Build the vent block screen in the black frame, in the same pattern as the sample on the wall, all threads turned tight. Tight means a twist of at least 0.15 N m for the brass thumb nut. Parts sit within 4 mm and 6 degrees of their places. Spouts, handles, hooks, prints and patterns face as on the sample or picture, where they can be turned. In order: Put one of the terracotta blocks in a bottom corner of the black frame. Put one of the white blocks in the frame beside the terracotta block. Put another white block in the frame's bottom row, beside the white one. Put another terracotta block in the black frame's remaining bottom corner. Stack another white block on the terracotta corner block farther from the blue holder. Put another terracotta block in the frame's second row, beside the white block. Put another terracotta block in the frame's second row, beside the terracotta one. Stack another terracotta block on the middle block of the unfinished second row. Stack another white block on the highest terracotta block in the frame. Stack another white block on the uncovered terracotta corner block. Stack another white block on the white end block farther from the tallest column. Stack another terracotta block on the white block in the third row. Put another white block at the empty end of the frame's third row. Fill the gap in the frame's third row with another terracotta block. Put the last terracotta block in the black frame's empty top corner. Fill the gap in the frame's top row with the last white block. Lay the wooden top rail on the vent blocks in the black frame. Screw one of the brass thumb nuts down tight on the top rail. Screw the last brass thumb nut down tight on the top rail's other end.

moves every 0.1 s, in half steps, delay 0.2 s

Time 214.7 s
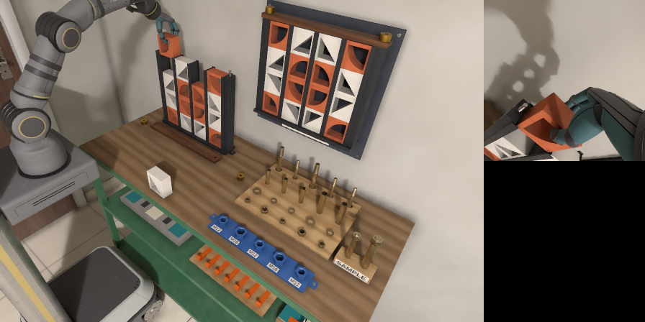C539 R431608559509600501567493574024t512520604i518557605m504556605e376576469

hold
R500520498
R503544496t502509498
R503568496502500502500
R503576496
R502570498
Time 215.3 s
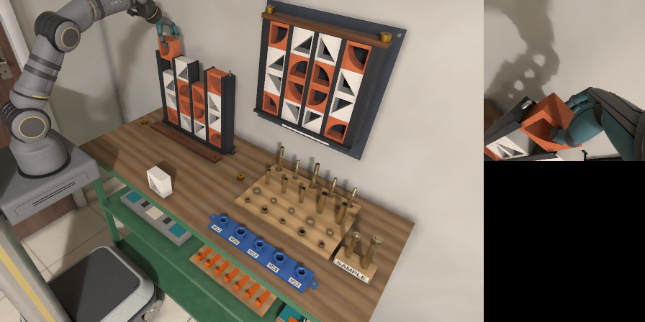C539 R431614559509600501567493574023t513521604i518557605m504556605e376576468

R500558498
R500542498
R500530498
hold
hold
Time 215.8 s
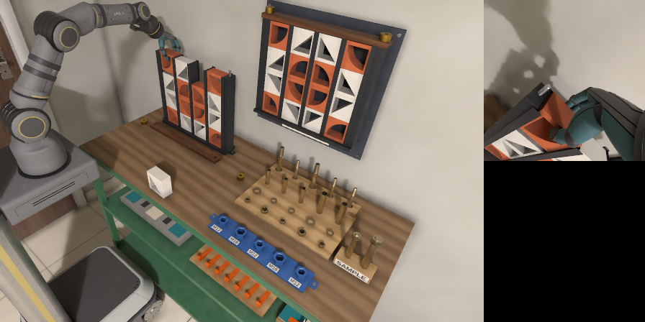C539 R431626559508600502567493574023t513521604i518557605m504556605e376576467

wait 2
Rt501506499i499494499
Rt500502500i500498500m500499500
Rt500499500i500501500m500501500
Rt500499500i500501500m500502500
R500496498t500499500i500501500m500502500
R500492498t500498500i500502500m500503500
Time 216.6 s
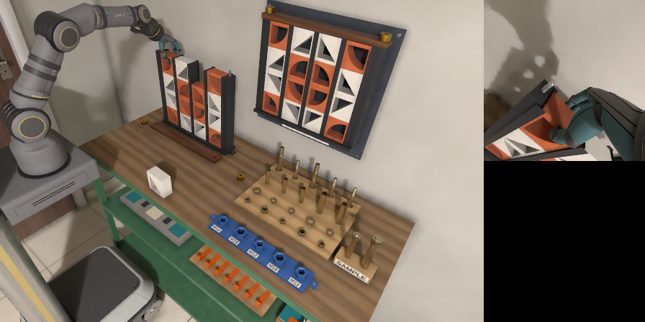C539 R431627559508600502567493574027t513519604i518559605m504557605e376576467

R500476498t500494500i500506500m500508500
R500456498t500487500i500513499m500515499
R493448491t500483500i500519499m500520499
R485450478t500488500i500513499m500516498
R468466455t500495500i500505500m500506500
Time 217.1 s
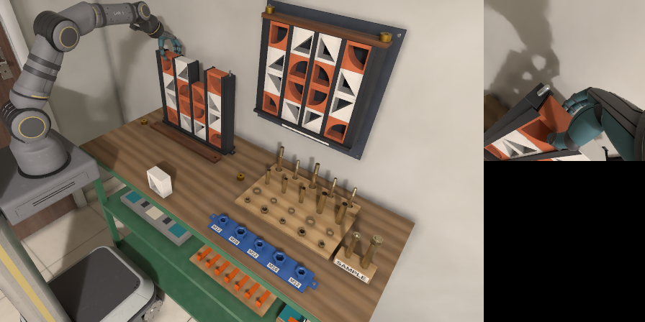C539 R431622559508600502567493574053t513507604i518573605m503573605e376575467

R452482435t500499500m500499500
R444494422m500497501
R448502419i500499500
R465514411
R486528403
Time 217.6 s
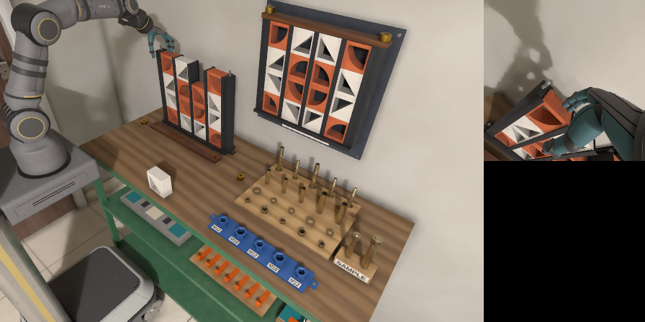C539 R422618547508600503566492574064t512502604i518578605m503578605e366567456

R506542390
R522552378
R533560371498500502500
R537564370
R541566372
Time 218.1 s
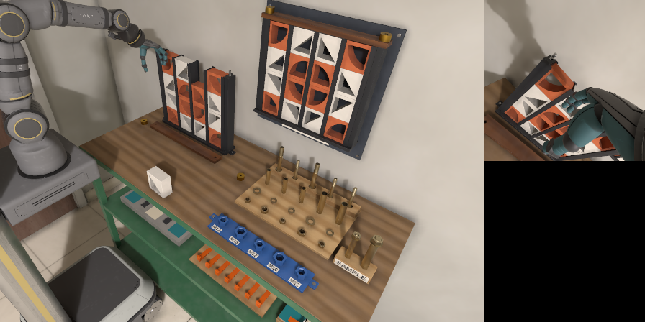C539 R422626526508600502566493574063t512502604i518577605m503577605e355563444

R541568372498500502500
R543568372
R543570372
R543570374
R540572376498498500500
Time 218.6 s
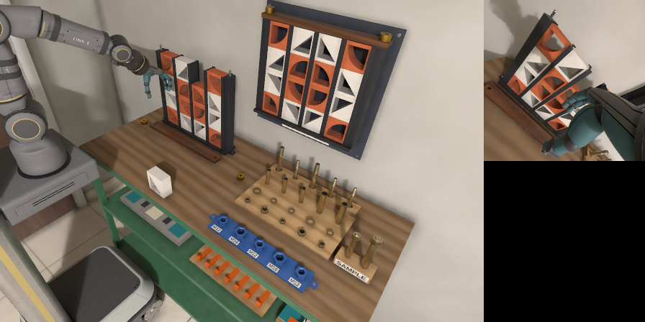C539 R430639500507600502566494575063t512502604i518577605m503577605e352563439

R540574376496498499500
R538576376
R536578376
R532580377
R526582378498500500500
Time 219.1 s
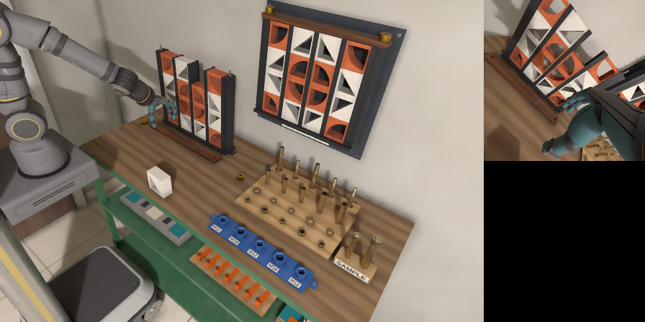C539 R437654476507600501566495575063t512502604i518577605m503577605e358563439

R517584383
R504582396e569518497
R489574414498498500500
R474560440
R464546467
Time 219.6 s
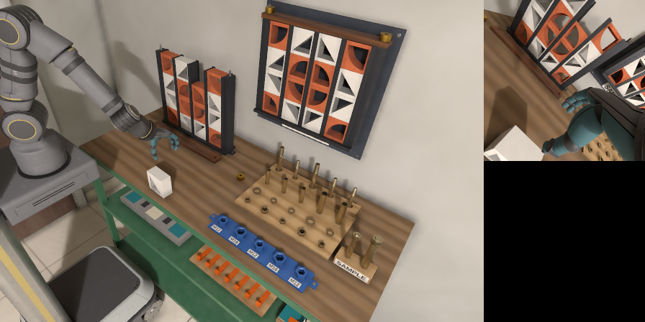C539 R440670453506600500566496575063t512502604i518577605m503577605e371566440

R470528486
hold
hold
hold
hold
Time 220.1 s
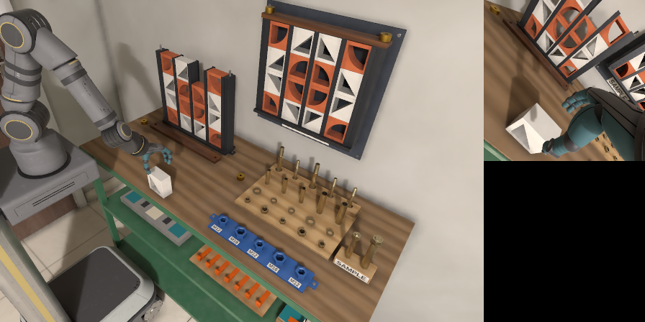C539 R435676449507600500565496576063t512502604i518577605m503577605e373567439

hold
hold
R500500502
hold
hold
R502500502
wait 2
R502518502t500506500i500494500m500495500
R502538502
R502558500t500506500i500494500m500495500
R504566501t500505500i500494500m500495500
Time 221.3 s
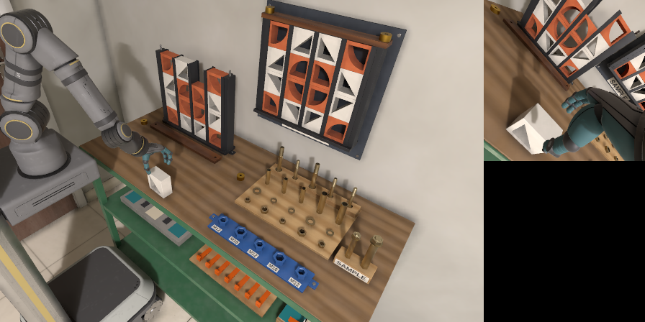C539 R435678449506600500565496576055t513505604i518573605m504574605e375568439

R502564500t500505500i500494500m500495500
R502552500498502500500t500505500i500495500m500495500
R500534500t500504500i500495500m500495500
Rt500504500i500495500m500495500
R500506500500500500500t500504500i500496500m500495500
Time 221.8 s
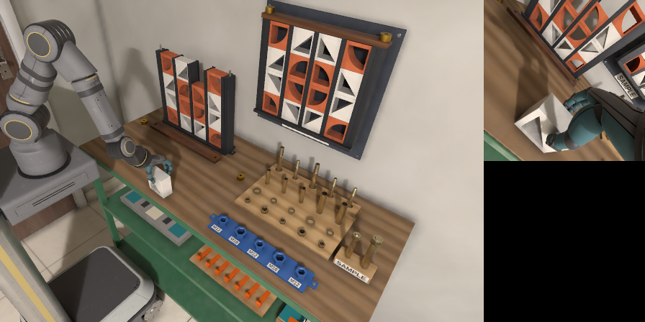C539 R435690449506600499566497575041t513512604i518565605m504567605e386573441

Rt500499500i500501500m500495500
Rt501500500i499500500m499500500
Rt501509499i499494499m500498499
Rt501519497i500488498m500495499
Rt501524494i500485497m501492498
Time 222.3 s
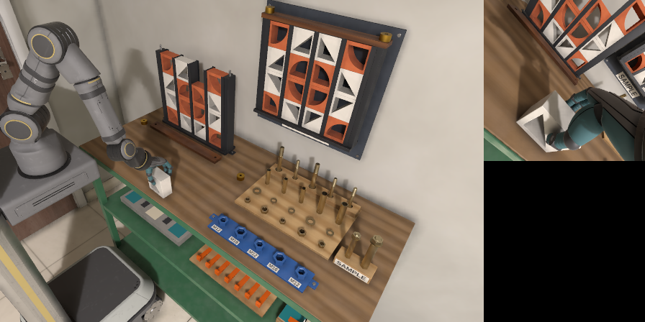C539 R435690449506600499566497575037t513513604i517563605m503563605e387574441

hold
Rt501523494i499484496m500491497
hold
Rt502523494m500491498
R502488502
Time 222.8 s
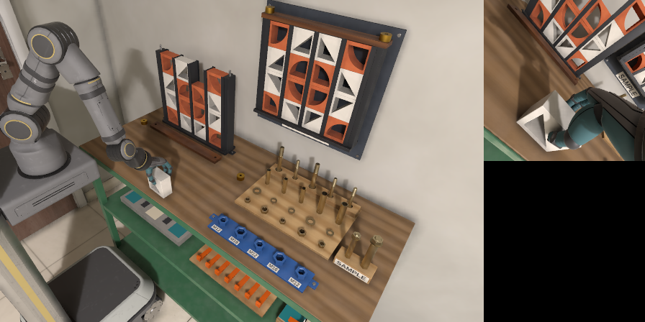C539 R435691449506600499566497575035t512515604i518562605m503562605e387574441

R500464502
R502444500
R506434501
R518430500
R538426505
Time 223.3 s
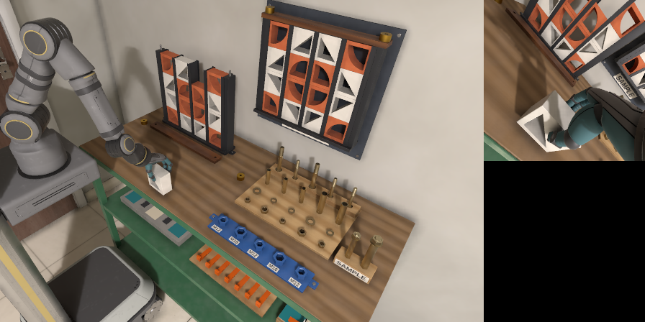C539 R436684449506600499566497575035t513515604i517562605m504562605e381570440

R553418513
R561408526
R559398542500500498500
R553390557499498496500
R543386570499498494500
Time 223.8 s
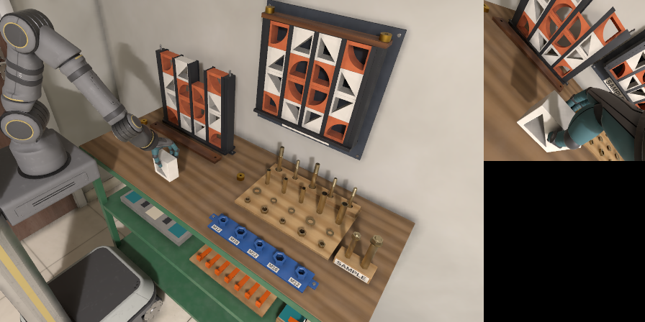C539 R445668452506600499565497576035t513515604i517562605m504562605e373566440

R536386579499498494500
R529388586499498494500
R524390594499498494500
R520394597499498494500
R517396601501498494500
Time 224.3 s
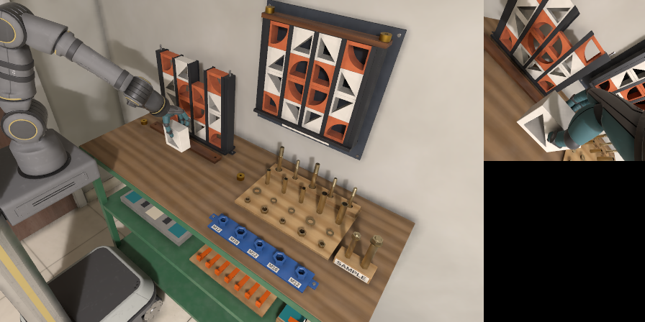C539 R452646468510599498564495577035t513515604i517562605m504562605e364564441

R513400605501498492500
R512402606501498492500
R510404608499498492500
R510406610499498494500
R509410614499498494500
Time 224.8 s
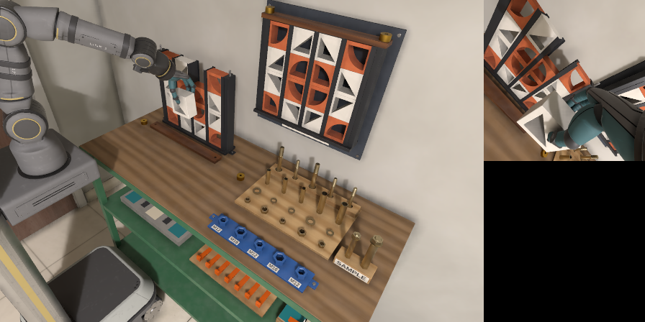C539 R455627488515599497562493578035t513515604i517562605m504562605e362564443

R509414616501498494500
R511418618501498494500
R514420621501498494500
R518428621
R527438620501500496500
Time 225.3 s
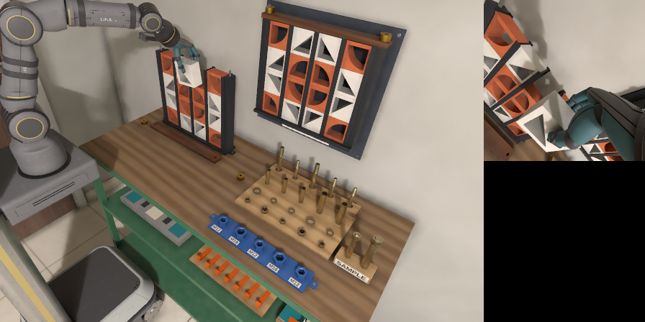C539 R458610511519598497561491579035t513515604i517562605m504562605e368566450

R530454607501500496500
R533470587t500524494
R526482560
R516490532
hold
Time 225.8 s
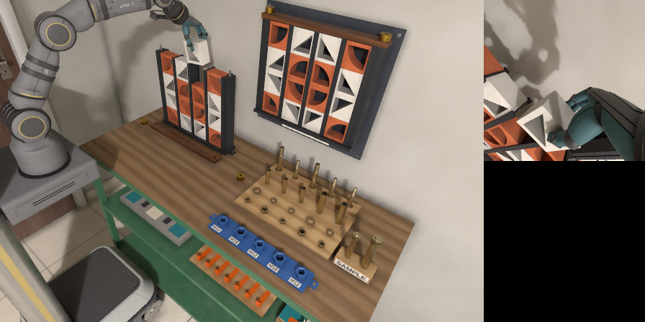C539 R463602531520598496560491579035t512515604i517562605m504562605e379576464

hold
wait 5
R501496496
hold
hold
hold
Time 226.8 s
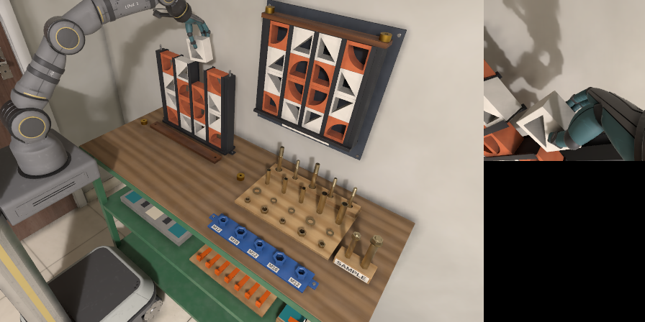C539 R464601533521598497560490579035t512515604i517562605m504562605e381577465

Rt503524494
R498498500
R498500500
R498508500500502500500
R498518500500504500500
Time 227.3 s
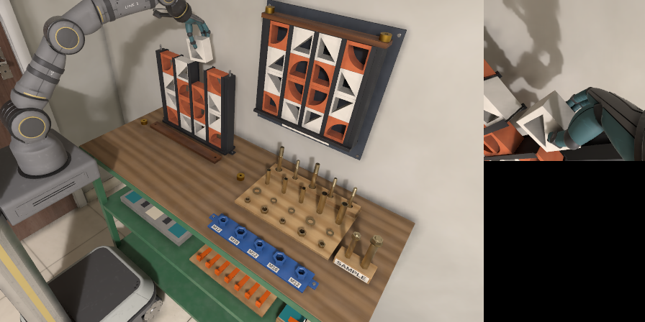C539 R464601533521598497560490579035t513515604i517562605m504562605e380577465

R496524501
R492526503
R491522505
R491522505502500500500
R498522502502500502500
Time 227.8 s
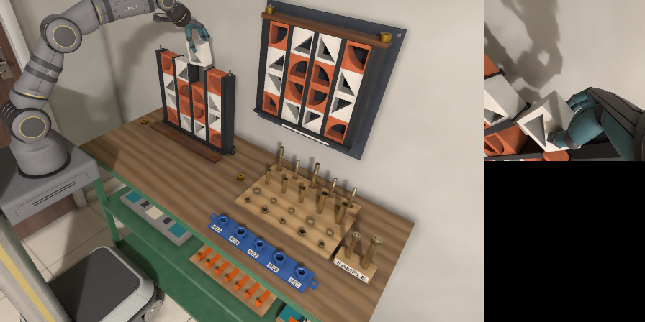C539 R463606533521598497562490578035t513515605i517562605m504562605e379576465

R502526498503500506500
R509530495503502510500
R513540494504502517500
R515552496503502521500
R515566496503500521500
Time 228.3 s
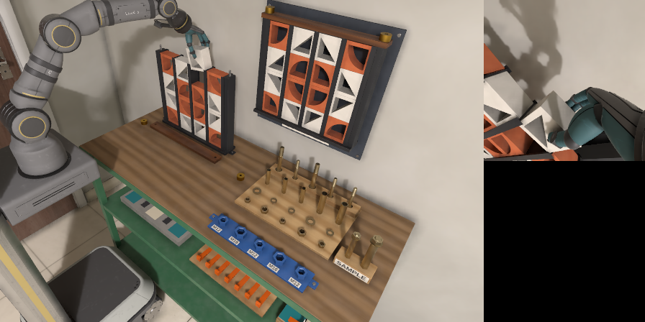C539 R464612533516599498563491577035t512515604i517562605m504562605e380576465

R510570497502500516500
R504564499
R502550498
R500536498
R500520498
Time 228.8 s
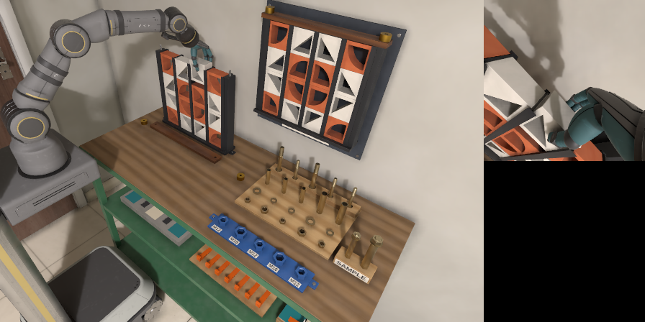C539 R465625533506600499563496577035t512515604i517562605m504562606e384579466

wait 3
R500500500t501518496i500489498m500493498
R500498500t500506499i500496499m500498499
Rt500499500i500501500m500501500
R500494500t500499500i500501500m500501500
R500474498t500499500i500502500m500502500
R499454496t500498500i500502500m500502500
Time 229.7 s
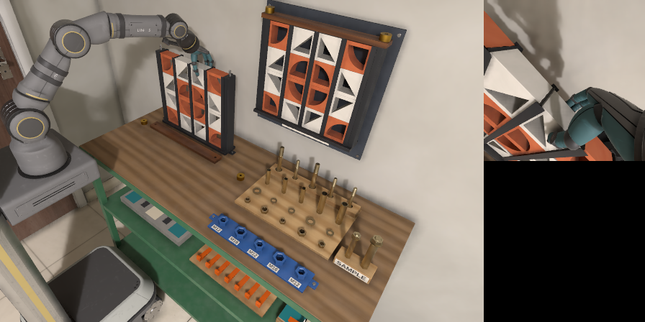C539 R465627533506600499563496577038t512513605i518563605m504564606e384579466

R490444487t500495500i500505500m500505500
R479446473t501493500i500508500m500507500
R460462448t501495500i500506500
R445478428
R440494422t500499500
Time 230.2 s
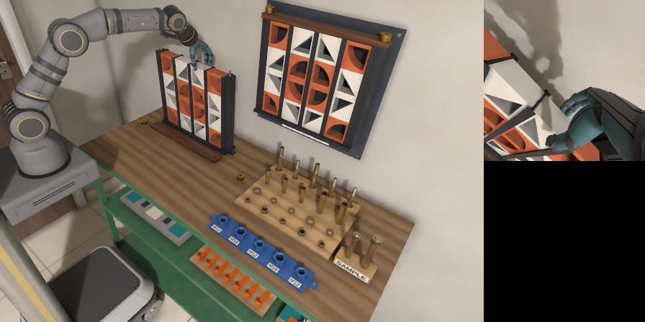C539 R463619531507600500563496577050t512507605i518570605m503570606e381576463

R443510428t500501500
R451538445t500501500
R461570463500498502500
R470604480
R479630493501498504500
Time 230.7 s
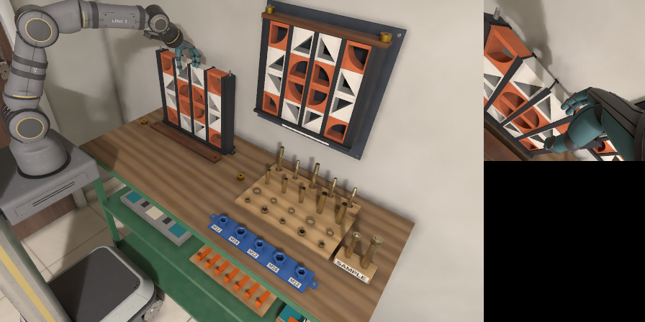C539 R452620517507600500563496577053t513507605i518572605m503572606e369567452

R486644502
R489650509
R492652513502500502500
R496654516502498502500
R498654518502498502500
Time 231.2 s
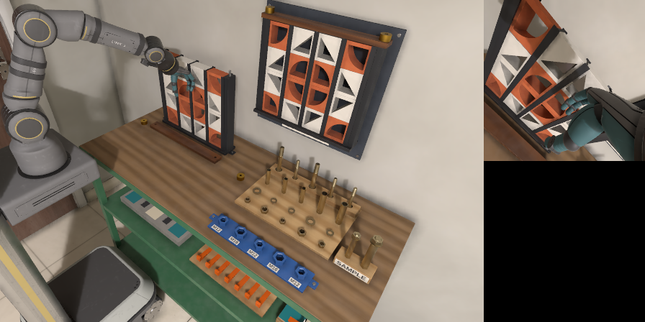C539 R448646517505600501563496578052t513507605i518572605m503572606e374569454

R500652518502498502500
R500648516502500502500
R500640514504500503500
R501618510
R499590508
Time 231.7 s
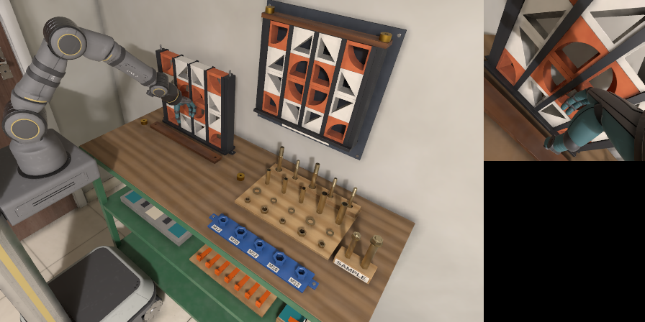C539 R448677520503600501562497579052t513507605i518572605m503572606e391581457

R499554506
R500528502
hold
hold
R500500500
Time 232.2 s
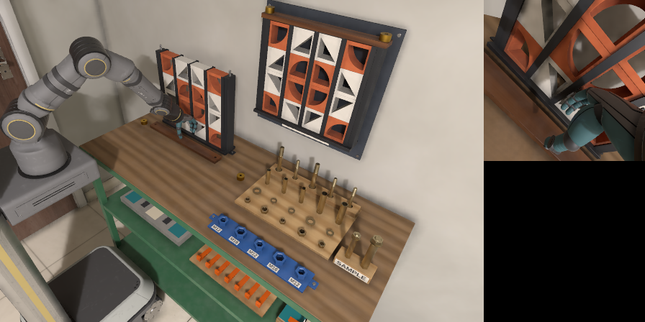C539 R448692521503600503562496579052t513507605i518572605m503572606e400589455

hold
R500512500
R502534500
R502552500500500502500
R502560500
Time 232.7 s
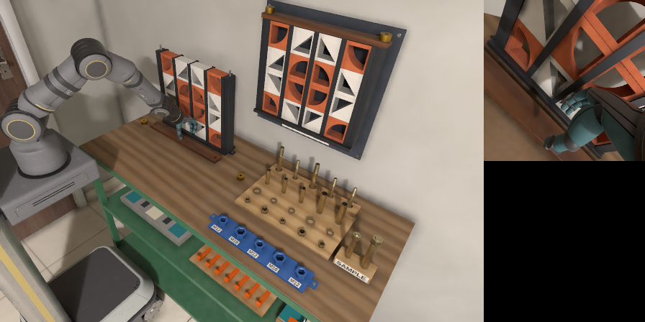C539 R448693521503600503562496578052t513507605i518572605m503572606e401590455

R502550500
hold
R500514500
hold
hold
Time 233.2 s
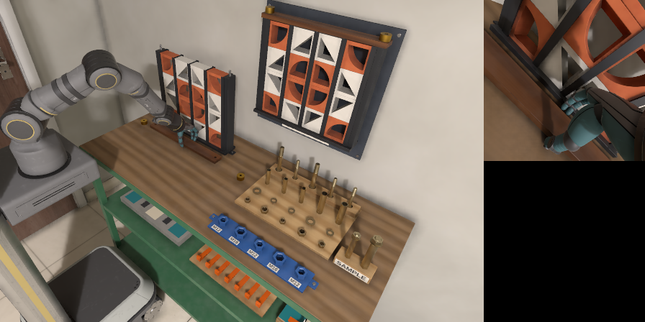C539 R448702521502600503562497578052t513507605i518572605m503572606e405597455

hold
Rt500503500i500497500m500497500
Rt500505500i500495500m500495500
Ri500495500m500495500
Rt500504500i500495500m500495500
Rt500499500i500495500m500494500
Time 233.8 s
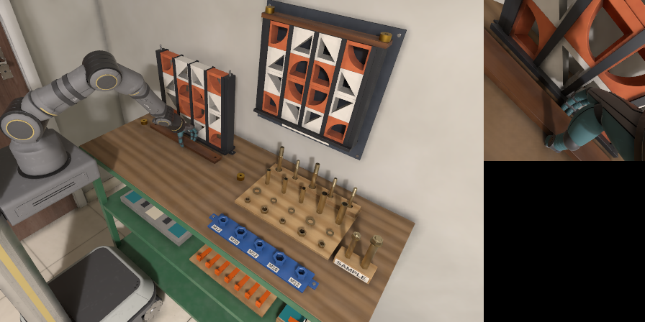C539 R448702521502600503562497578045t513510605i518568605m503568606e405597455

Ri500495500m500494500
Rt500504500i500498500m500499500
Rt501515498i500496499m500499499
Rt501523496i500491498m500497498
Rt501522496i500489498m500494498
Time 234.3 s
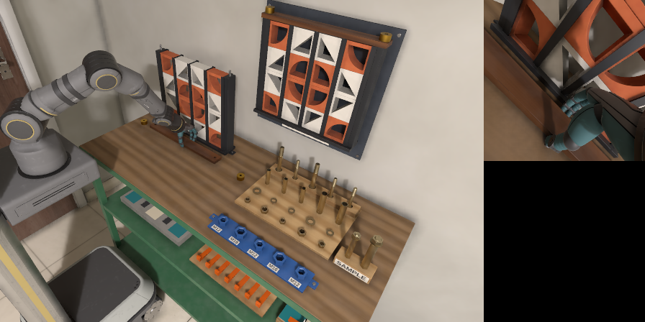C539 R448702521502600503562497578041t513511605i518564605m503564606e405597455

Rt501521496i499486498m500491498
Ri499486497
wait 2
R500476500
R500454498
R495432493
R490420485
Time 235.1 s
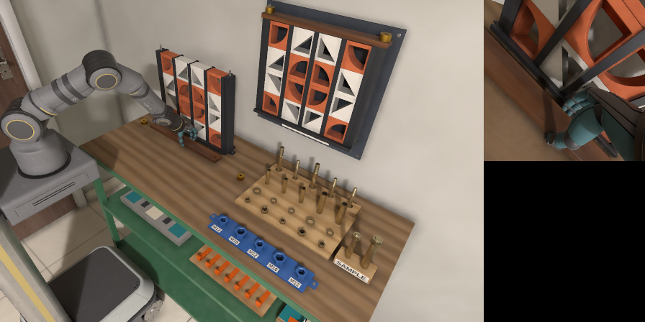C539 R448700521502600503562497579039t513513605i517564605m503564605e404595455

R483404476500500500500
R478388469
R474374466
R474366468
R477360473e388424491
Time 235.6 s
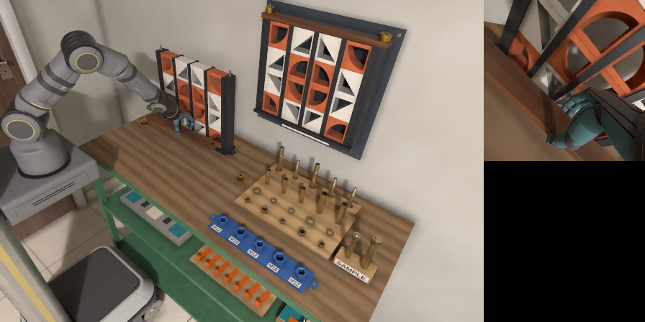C539 R445681517502600503562496579039t513513605i517564605m503564605e393580452

R483358478e390436494
R488354484
R493352491
R498352498
R504354503
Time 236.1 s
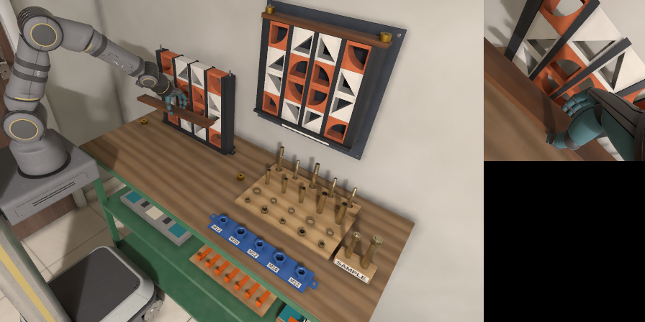C539 R441653513502600503561496579039t513513605i517564605m503564605e372567450

R509356511
R517358520
R528366534
R536378547
R547400559
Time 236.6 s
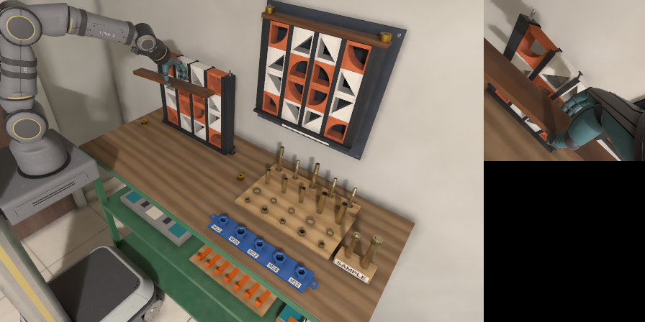C539 R443625515502600503562497579039t513513605i517564605m503564605e366565448

R553422570
R562450579
R566474583
R559494576
R548504563
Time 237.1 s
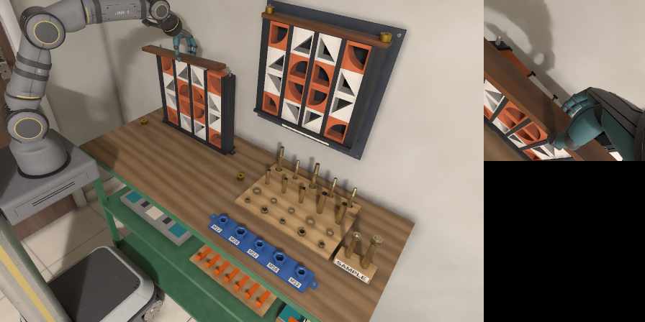C539 R454610529501600502562498579039t513513605i517564605m503564605e378572458

R531504540
hold
R507500507t506522496
hold
hold
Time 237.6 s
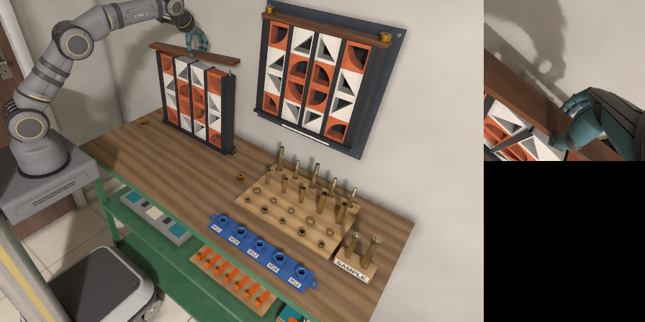C539 R460611537502600502561497579039t509512604i518563605m503565605e386580465

Rt508522496
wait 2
R502500502500504498500
R501502504500506498500t509522495
R501504504
R501506504
R502508502t510523495
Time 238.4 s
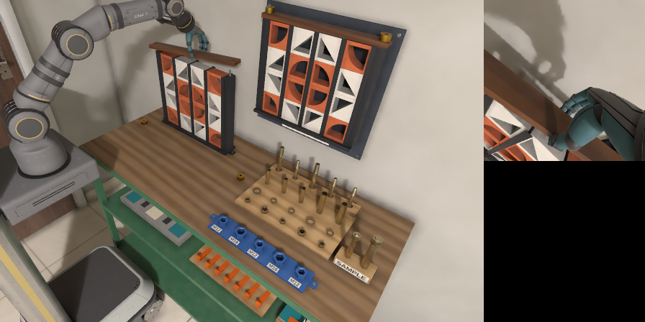C539 R460611538503600502562496578039t509512604i518562605m504565605e385580466

R500510502
R500512500
R500514500t511523495i499489498
R500514500
R502514500
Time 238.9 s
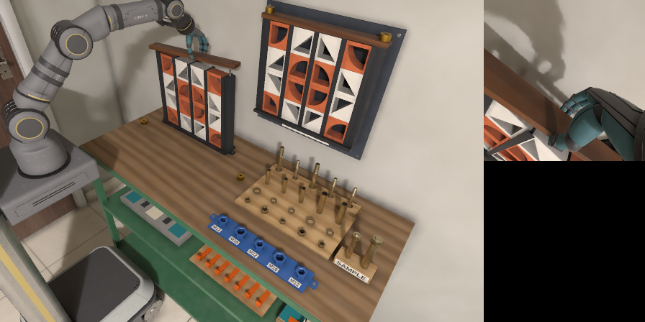C539 R460614538503600503562496578039t509512604i518562605m504565605e385580465

R502516500t512523495m499491498
R502516500
R502514500
R500518500
R502498500500502500500
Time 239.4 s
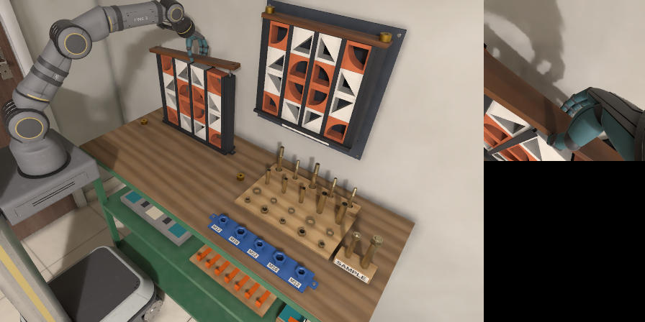C539 R460616538503600503562496578039t512512604i518562605m503565606e385579465

hold
hold
hold
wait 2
R500496498500496500500
R499494496500490500500
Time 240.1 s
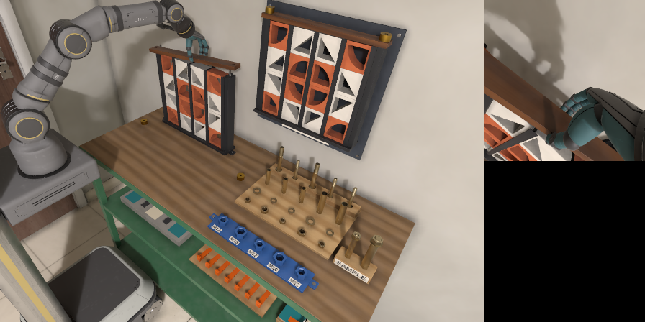C539 R460616538503600503562496578039t513512604i518563605m503565606e385579465

R497490496502486500500
R497486494502486502500
R499482496503490504500t505523495m500492498
R501478496505496507500
R502476498505502507500
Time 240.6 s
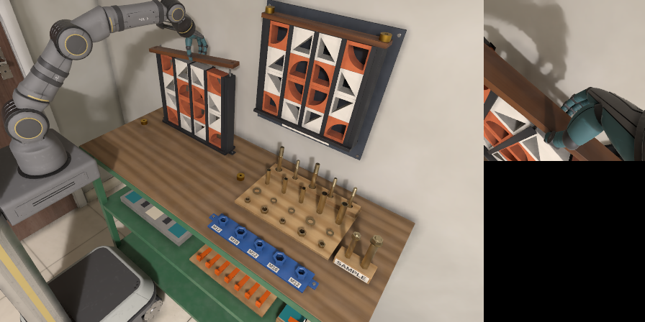C539 R460614537502600504555496583039t517512605i517563605m503564606e386580464

R502478500505506507500t502523495i499488497
R502482500503512504500
R502486502501514504500
R502492502502514502500
R502494502500512500500
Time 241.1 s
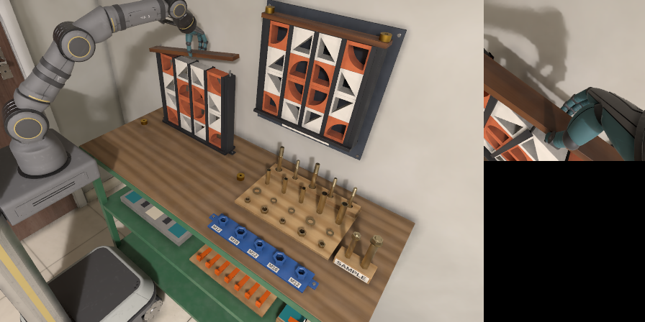C539 R460610537499600507558495581039t515512604i517563605m503564605e387581464

hold
R500498500500506500500
hold
hold
R502498500
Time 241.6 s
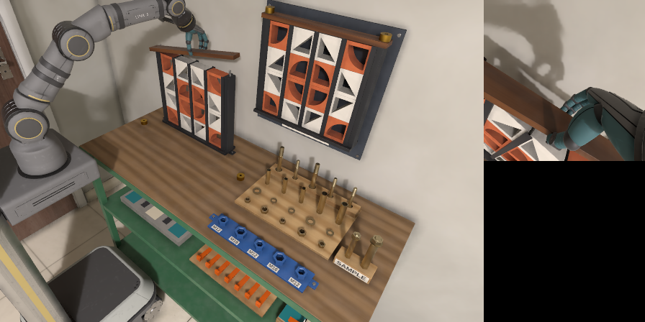C539 R460610537499600507562496578039t513512604i517563605m503565605e386580464

Rt505523496i500488498m501491498
hold
hold
R500500500500500500500
R500500500500496498500
R502504502498492498500
